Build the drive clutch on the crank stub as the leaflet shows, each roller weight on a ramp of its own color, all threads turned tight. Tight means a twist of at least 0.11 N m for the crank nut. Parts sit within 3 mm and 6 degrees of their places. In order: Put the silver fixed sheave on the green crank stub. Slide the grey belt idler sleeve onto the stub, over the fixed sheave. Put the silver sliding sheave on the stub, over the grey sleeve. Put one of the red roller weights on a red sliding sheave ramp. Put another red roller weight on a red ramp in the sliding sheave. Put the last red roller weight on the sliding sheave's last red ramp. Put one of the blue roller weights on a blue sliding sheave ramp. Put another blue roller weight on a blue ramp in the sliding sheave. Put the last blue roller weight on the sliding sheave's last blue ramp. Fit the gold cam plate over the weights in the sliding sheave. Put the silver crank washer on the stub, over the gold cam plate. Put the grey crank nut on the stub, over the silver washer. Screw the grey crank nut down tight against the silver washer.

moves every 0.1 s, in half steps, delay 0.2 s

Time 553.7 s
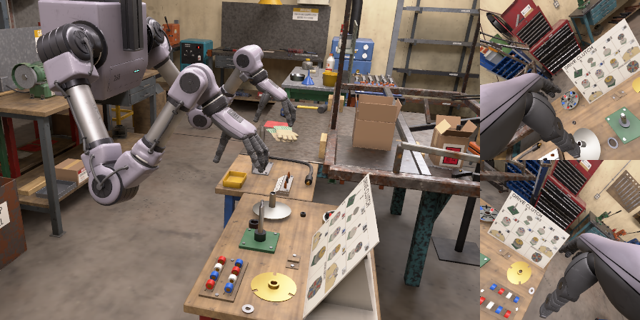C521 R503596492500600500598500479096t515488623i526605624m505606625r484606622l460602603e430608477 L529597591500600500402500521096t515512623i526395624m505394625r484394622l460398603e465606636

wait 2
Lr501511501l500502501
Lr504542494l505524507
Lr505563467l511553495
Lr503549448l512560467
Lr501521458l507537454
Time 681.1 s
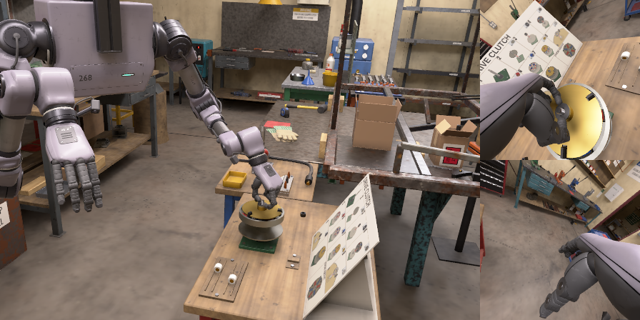C521 R426596440500600500559500420096t515488623i526605624m505606625r484606622l460602603e360608478 L524661562493599508426490567014t515475609i522436610m505455563r488457556l472460550e467600644

Li500498500
Lt500504500i500495500m500500501r500500501l500500501
Lt500502500m500501506r500501505l500501504
Lm500502507r500503506l501503505
Lm500501507r500502507l501502506
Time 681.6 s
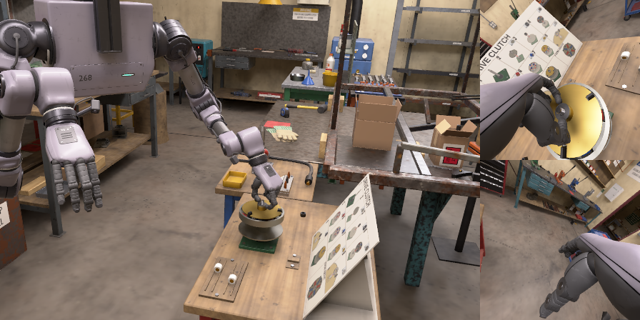C521 R426596440500600500559500420096t515488623i526605624m505606625r484606622l460602603e361608478 L524661562493599508426490567018t515477609i523433610m505455563r488457556l472460551e467600644

Lm500500506r500501505
Lr500500504l500500503
Ll500500502
hold
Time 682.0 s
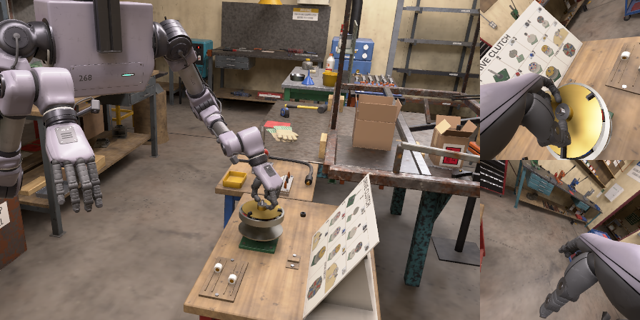C521 R426596440500600500559500420096t515488623i526605624m505606625r484606622l460602603e361608478 L524661562493599508426490567020t515478609i523430610m505457572r489460564l473462557e467600644

hold
L500490500
L501480502
L505468508500494500500
L512466516499486498500m500500501
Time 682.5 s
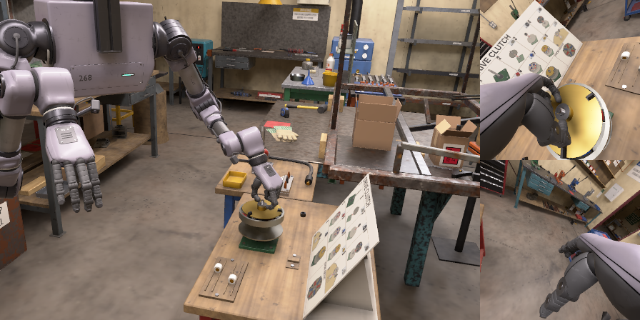C521 R426596440500600500559500420096t515488623i526605624m505606625r484606622l460602603e361608478 L524660562493599508426490567020t515478609i523430610m505457574r489460566l473462559e467600644

L525480532499474498500
L537500548497462499500t500498500i500502500
L552526564496454498500t501498499i500502499m500500499
L562544577497452495500t501495498i500505498m500500497r500500498l500500498
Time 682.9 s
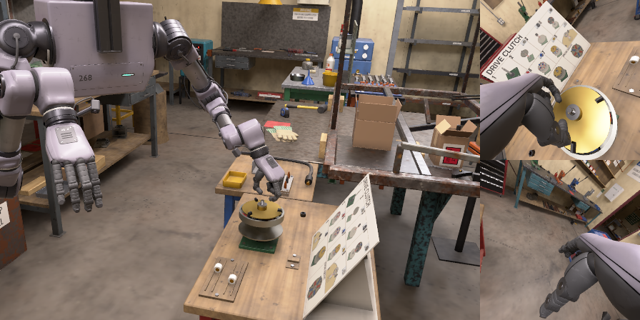C521 R426596440500600500559500420096t515488623i526605624m505606625r484606622l460602603e360608478 L527655565493600507420491559020t515478609i523430610m505457574r489460566l473462559e474592649

L561558580500448496500t500500499i500501500m500499500r500500501l500500501
L562562581500442496500t500499500i500502500m500499500r500500499l500501500
L563564579499438494500t499501501i500498501m500500502r500500501l500500501
L564562580499436494500t500500501
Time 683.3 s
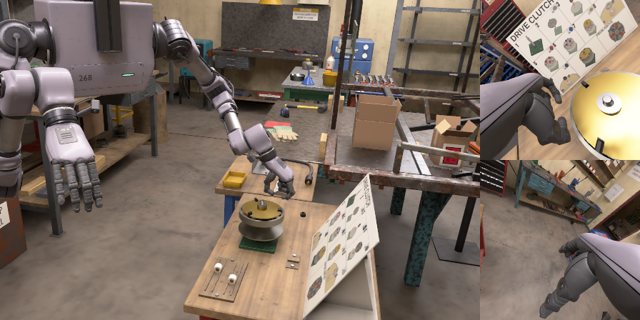C521 R426596441500600500559500420096t515488623i526605624m505606625r484606622l460602603e360608478 L539662579494600503405493529015t516475608i523434609m505457573r489460565l473462558e478586653

L562562577500440493500
L562564577501444494500
L558562574501450494500
L556558571501458494500
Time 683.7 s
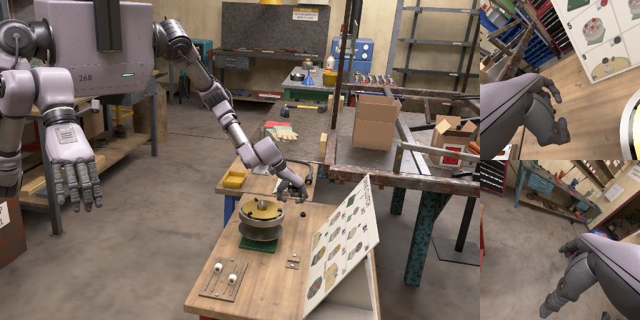C521 R426596440500600500559500420096t515488623i526605624m505606625r484606622l460602603e360608478 L552675596497600500401497486017t516476609i523432609m505457575r489460566l473462559e476593647

L544546555502470496500
L532534539502480499500
L516518518
hold
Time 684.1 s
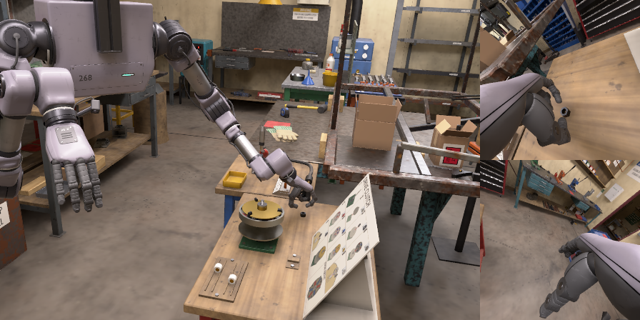C521 R426596440500600500559500420096t515488623i526605624m505606625r484606622l460602603e361608478 L564686610500600500409500458017t516476609i523432610m505457575r489460566l473462559e478600637

hold
hold
L500500500
hold
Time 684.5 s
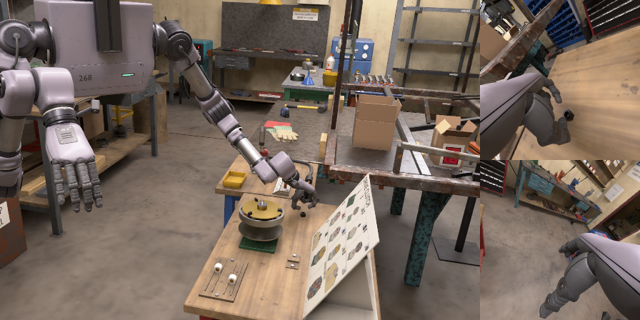C521 R426596440500600500559500420096t515488623i526605624m505606625r484606622l460602603e360608478 L566688612500600500411500454017t516476609i523432610m505457575r489460566l473462559e479602635

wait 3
L500520500t500498499i500501499
L500536500500502500500t500496499i500504499m500500498r500500499l500500499
L499540498t500497500i500503500m500500499r500500501l500500501
L500528500t500497500i500504501r500500501
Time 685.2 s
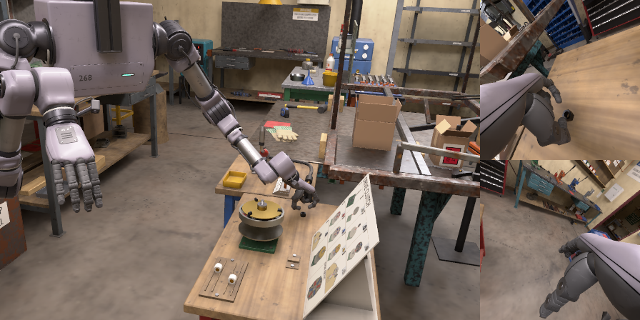C521 R426596441500600500559500420096t515488623i526605624m505606625r484606622l460602603e360608478 L566690612500600500411500455016t516475609i523432609m505457575r489460566l473462559e479602634

L501514502i500504501m500500501r500500501l500500501
L500504500t500498500i500505500
Lt500498500i500505500r500500499
Lt500497500i500505500
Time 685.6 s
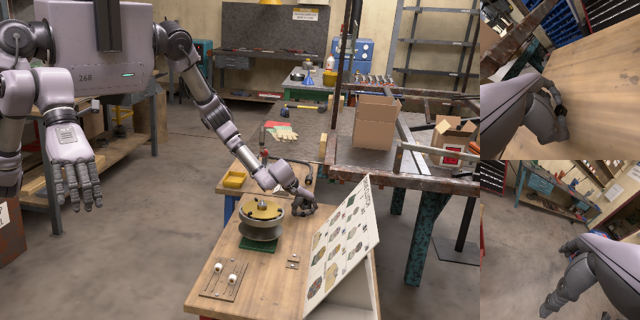C521 R426596440500600500559500420096t515488623i526605624m505606625r484606622l460602603e361608478 L566696612500600500411500455010t516471608i522437610m505457574r489460567l473462560e478606629

Lt500499499i500502499l500500499
Lt501496498i500504497m500500497r500500498l500500497
Lt501493496i500507495r500500497
Lt501493497m500500497r500500497l500500497
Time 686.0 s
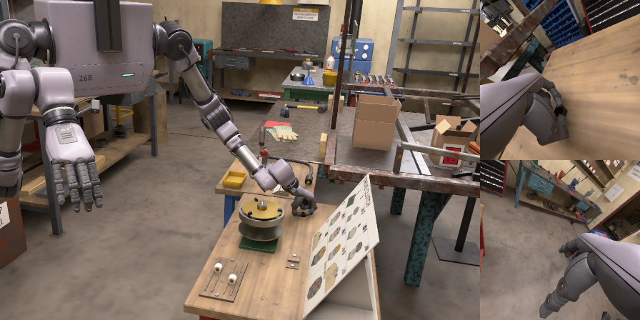C521 R426596440500600500559500420096t515488623i526605624m505606625r484606622l460602603e360608478 L566696612500600500411500455007t515471608i522440610m505457574r489460566l473462559e478606629

Lt501491497i500508496m500500497r500500497l500500498
Lm500500497r500500497l500500498
L500498500m500500497r500500497l500500498
L500488500m500500497r500500497l500500498
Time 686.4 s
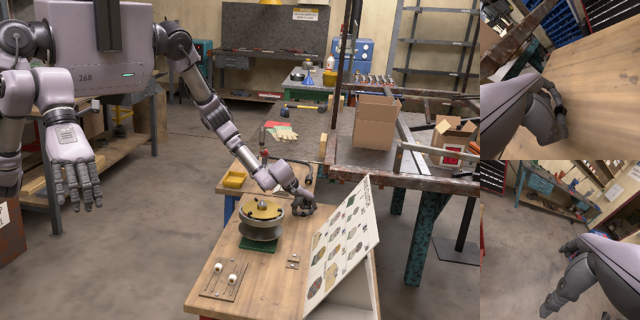C521 R426596440500600500559500420096t515488623i526605624m505606625r484606622l460602603e360608478 L566696612500600500411500455006t516470608i522440609m505456570r489460562l473462556e478606629

L500470500
L498446497i499509496m500500497r500499498l500499498
L491424489500498500500
L475410471500496500500
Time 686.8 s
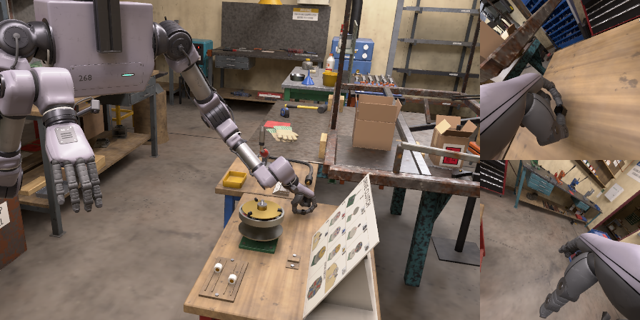C521 R426596440500600500559500420096t515488623i526605624m505606625r484606622l460602603e360608478 L565692612500600500411500455006t515469608i522440610m505456566r489460558l473462554e478604631

L458406451500494500500t501492497m500499498r500499499l500499499
L443418432500492500500
L433428419498490501500
L426438412499490503500r500499499l500499499
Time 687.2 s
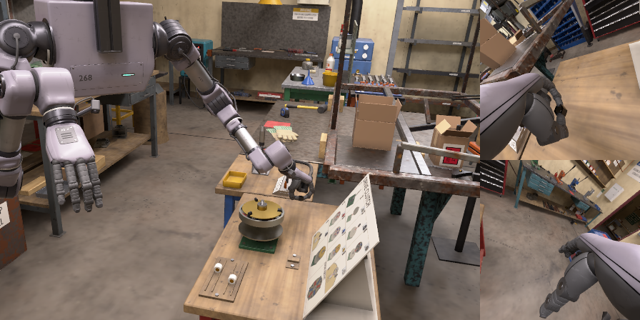C521 R426596440500600500559500420096t515488623i526605624m505606625r484606622l460602603e360608478 L559674605501600500412501452006t515469608i522441610m505456564r488458557l472461552e479595643

L425444410501490502500
L424446408501490502500
L423448407498490501500
L424448408498490501500
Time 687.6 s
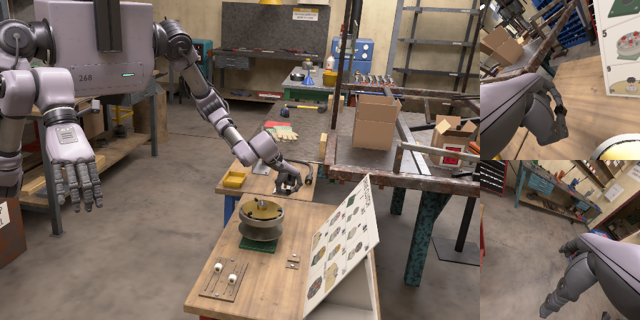C521 R426596440500600500559500420096t515488623i526605624m505606625r484606622l460602603e361608478 L544661588501600500416501446007t515469608i522441610m505455563r488457556l472460551e473600640

L427452409501490502500
L436468420501492502500
L448488436500494500500
L467512462500496500500
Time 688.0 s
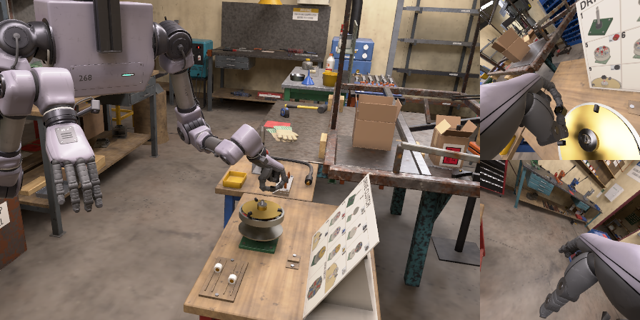C521 R426596440500600500559500420096t515488623i526605624m505606625r484606622l460602603e361608478 L529651570500600500420500441007t515469608i522441610m505455563r488457556l472460551e458616620

L482526478
L495522492
hold
hold
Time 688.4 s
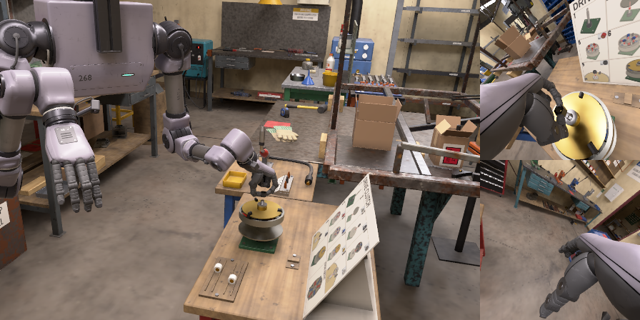C521 R426596440500600500559500420096t515488623i526605624m505606625r484606622l460602603e361608478 L523653563500600500421500439007t515469608i522441610m505455563r488457556l472460551e447620605

hold
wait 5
L500504500502500496500
L500510500505500492500
L497516499
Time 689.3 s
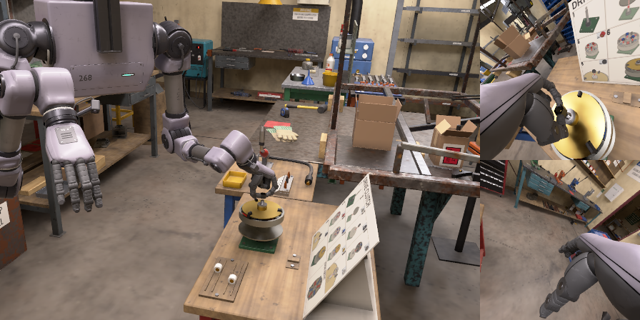C521 R426596440500600500559500420096t515488623i526605624m505606625r484606622l460602603e360608478 L523654562501600500421500439007t515469608i522441610m505455563r488457556l472460551e446620605

L498516501
L500514500502500499500
L502514499
hold
